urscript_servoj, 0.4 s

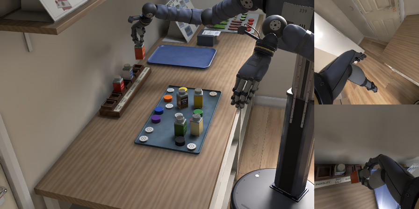R joints -21 54 49 82 21 -88 59, 259 -790 1110, 0 1 -100, -13 -99 -1, 28, tips 15 26 124, 23 69 125, 6 69 125, -10 42 56, -22 42 51. L joints 76 29 -63 107 48 -98 64, 565 84 1265, 0 0 -100, -100 0 0, 96, tips 15 12 123, 21 -106 124, 4 -106 125, -13 -107 122, -28 -104 102. Torso joints 907. Base. Camera 1422 618 1882, -56 -63 -54, -71 70 -7
servoj([-0.3643, 0.9484, 0.8602, 1.4375, 0.3601, -1.5287, 1.0354]) # right
rq_move(181) # right
set_thumb([0.015, 0.026, 0.124]) # right
set_index([0.023, 0.069, 0.125]) # right
set_middle([0.006, 0.069, 0.125]) # right
set_ring([-0.010, 0.042, 0.056]) # right
set_little([-0.022, 0.042, 0.051]) # right
servoj([1.3276, 0.5082, -1.1038, 1.8662, 0.8351, -1.7178, 1.1159]) # left
rq_move(0) # left
set_thumb([0.015, 0.012, 0.123]) # left
set_index([0.021, -0.106, 0.124]) # left
set_middle([0.004, -0.106, 0.125]) # left
set_ring([-0.013, -0.107, 0.122]) # left
set_little([-0.028, -0.104, 0.102]) # left
set_torso([0.907])
set_base([0.000, 0.000, 0.0000])

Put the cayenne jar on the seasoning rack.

servoj([-0.2599, 0.9863, 0.7722, 1.0603, 0.3243, -1.2675, 1.0078]) # right
rq_move(220) # right
set_thumb([0.015, 0.041, 0.120]) # right
set_index([0.022, 0.061, 0.123]) # right
set_middle([0.006, 0.061, 0.122]) # right
set_ring([-0.011, 0.042, 0.057]) # right
servoj([1.3273, 0.5094, -1.1035, 1.8670, 0.8354, -1.7178, 1.1155]) # left
set_base([0.000, 0.000, -0.0001])
